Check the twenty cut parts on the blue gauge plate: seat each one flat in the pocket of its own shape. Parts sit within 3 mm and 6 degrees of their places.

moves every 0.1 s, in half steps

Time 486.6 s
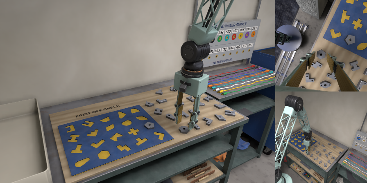C526 R556635450499600501429499571056e587443410

R500510500
R498504499498500499500
hold
hold
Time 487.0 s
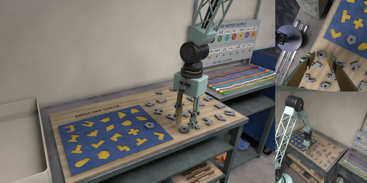C526 R556636450500600500429500571056e586444412

hold
R500510500
R500518500
R500524500
R500520500
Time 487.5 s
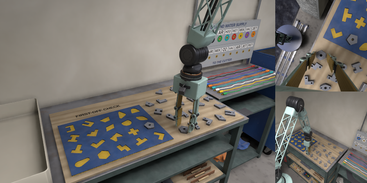C526 R556639450500600500429500571056e585446413

R500514500
R500506500500500500480
hold
R500500500
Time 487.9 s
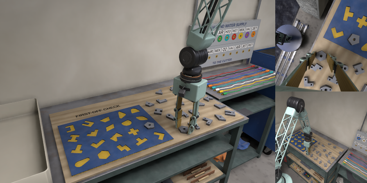C526 R556640450500600500429500571056e584447415

hold
hold
hold
R500500500
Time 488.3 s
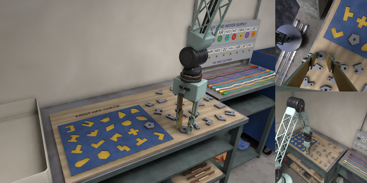C526 R556640450500600500429500571044e584447415

R500494500
R500482500
R494462498
R487448495
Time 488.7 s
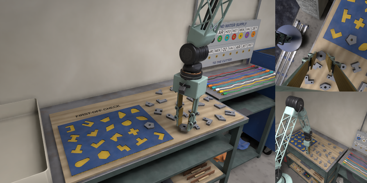C526 R555635449500600500429500571044e586445412

R465452485500498500500
R441468476500496500500
R412486466501494498500
R392496458500492500500
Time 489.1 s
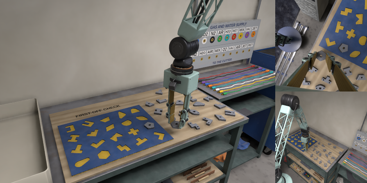C526 R542630443501600501427500569044e582441404

R379500451499492502500
R376500450499492504500
R376500448499492504500
R378500449498492506500
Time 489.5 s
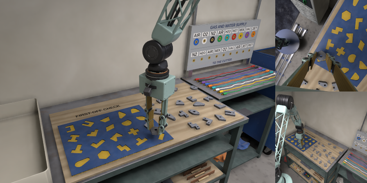C526 R517630432502600501424501565044e568445395

R378500449498492506500
R378500451498492506500
R376500450499492504500
R376500450499492504500
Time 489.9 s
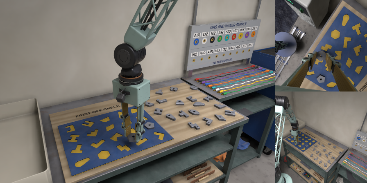C526 R492630421502600501420501560044e555450387

R378500451498492506500
R382504455498492506500
R401512461498494506500
R422520469499494504500
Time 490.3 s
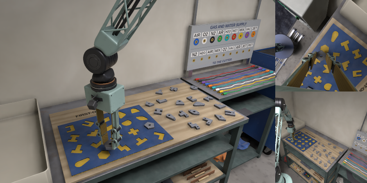C526 R471631411502600500417502556044e542458380

R451530482
R476534491
R494526498
R500516500
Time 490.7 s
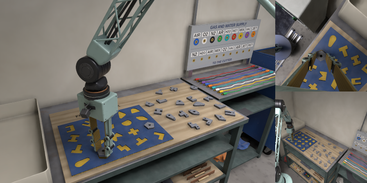C526 R466637409501600500416501555044e537463379

hold
hold
hold
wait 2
R500502500
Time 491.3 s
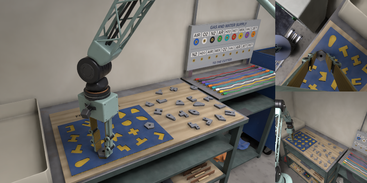C526 R466637409500600500416500555044e537464379

R501506498
R501510498
R501508498
R500508500
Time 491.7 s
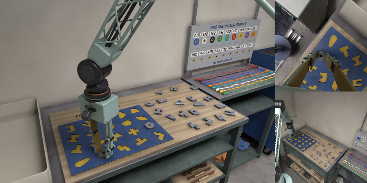C526 R466639409500600500416500555044e536464379

R500506500
hold
hold
R500502500500500500510
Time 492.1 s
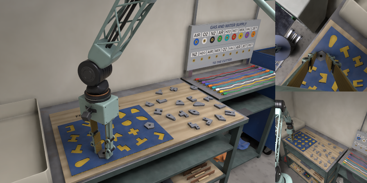C526 R466640409500600500416500555044e536465380

R500502500500500500508
hold
hold
R500496500
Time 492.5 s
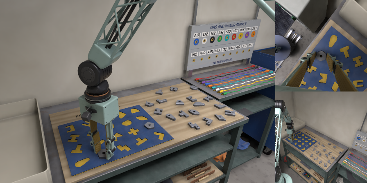C526 R466640409500600500416500555052e536465380

R500488500
R501474503
R504458506
R518458521500498500497
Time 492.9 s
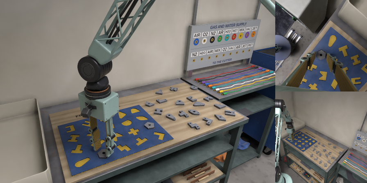C526 R466635409500600500416500555052e538462379

R534472540500494500500
R554490567500492500500
R571496586500490500500
R585498599500490500500
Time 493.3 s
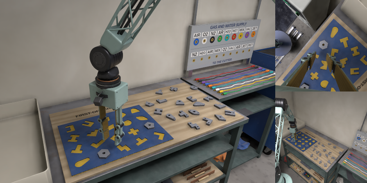C526 R476631422499600500414499550049e545458386

R589500605501490498500
R591500606501490498500
R588500607501488498500
R588500607503488499500
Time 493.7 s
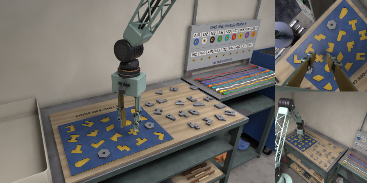C526 R493631444499600499410499543049e556457400

R588500607503488497500
R589500605503490497500
R588500607503490497500
R587500605503488497500
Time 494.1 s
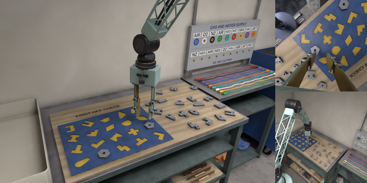C526 R511631466499600499407499536049e566457414

R585500604503488497500
R579502593503490497500
R565504577503492499500
R545510553
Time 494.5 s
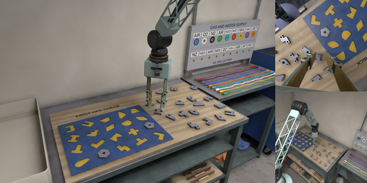C526 R526631486499600499404499529049e576459425

R525520531503498497500
R508522514503498497500
R500518504
R500510500
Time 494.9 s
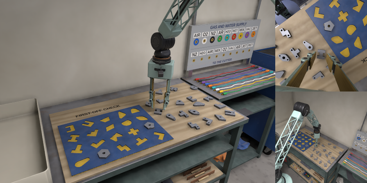C526 R529635490499600499404500527049e577462429

hold
R498502499
hold
hold
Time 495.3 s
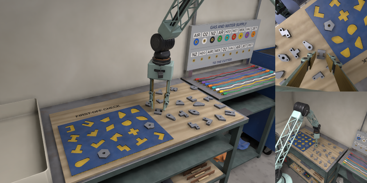C526 R529636490500600500404500527049e576462429

R500508500
R500518500
R500524500
R500520500
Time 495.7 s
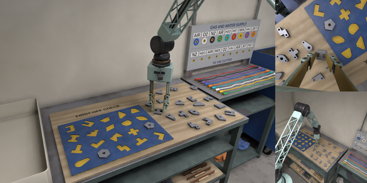C526 R529639490500600500404500527049e575464430

R500512500
R500506500500500500482
hold
hold
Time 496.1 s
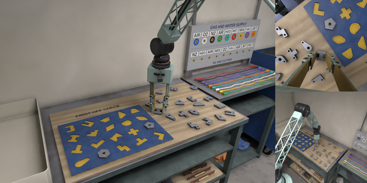C526 R529640490500600500404500527040e575465431

hold
hold
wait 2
R500494500
R498484499
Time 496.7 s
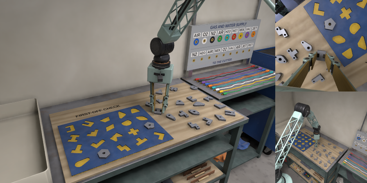C526 R529640490500600500404500527039e575465430

R495462496
R488448493
R466450483500498500500
R440468472500496500500
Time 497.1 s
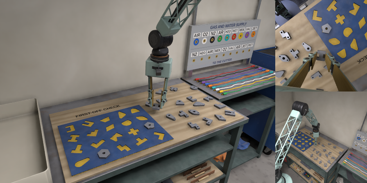C526 R525631488499600500404499526039e576460426

R411484457501494498500
R394494446500494500500
R381500441500494500500
R380500439499492502500
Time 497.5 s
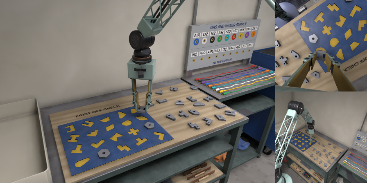C526 R503630476501600500403501522039e564462418

R378500438499492504500
R380500439499492504500
R379500441499492504500
R378500438499492504500
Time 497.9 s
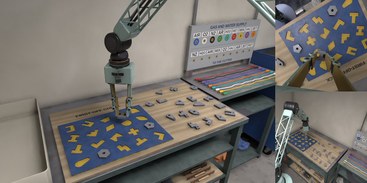C526 R479630463502600500401502517039e550467409

R378502438500492504500
R378500438500492504500
R379502441499492504500
R379500441499492504500
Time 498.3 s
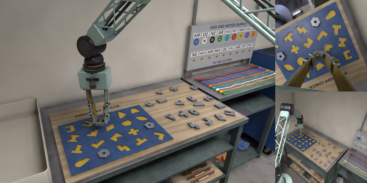C526 R455630449502600500401502511039e537475401

R381502441499492504500
R387502443500494504500
R402512453500494504500
R425522462
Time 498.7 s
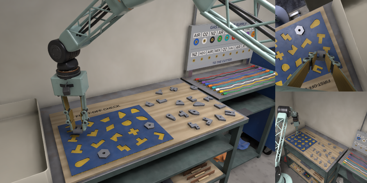C526 R433631437502600500400502507039e525486393

R453532478500496506500
R476534489
R494526500
R499516502
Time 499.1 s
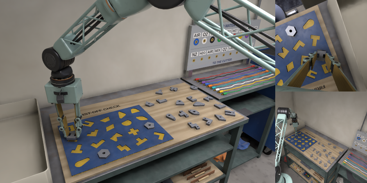C526 R428637435500600500400500505039e520492392

hold
hold
R501504503
R501508503
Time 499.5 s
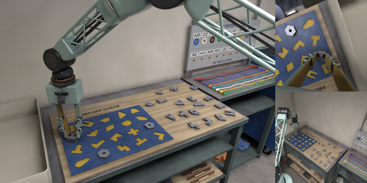C526 R429638435500600500400500505039e520492392

R502510501
R500508500
R500506500
R500506500
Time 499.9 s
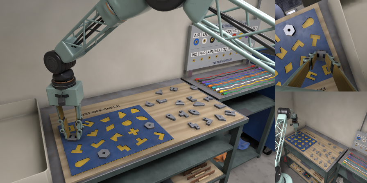C526 R429640435500600500400500505039e520493392

hold
hold
R500502500500500500510
R500502500500500500507
hold
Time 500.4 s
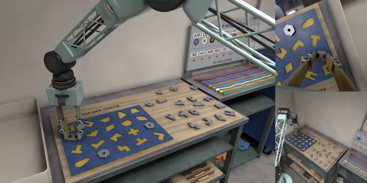C526 R429640435500600500400500505047e520493392

hold
R500496500
R500488500
R501474503500502500500
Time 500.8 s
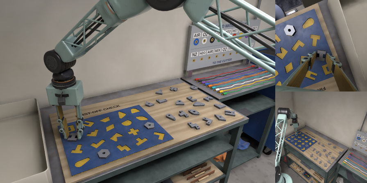C526 R429638435500600500400500505047e520493392

R506458507500504500500
R522458516500514500495
R542472530499526497500
R566490552498542499500
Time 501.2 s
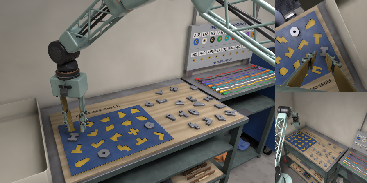C526 R434631440500600500402500519042e524487393

R586498568498556499500
R601498578500566500500
R606498582501570498500
R607500584499572497500
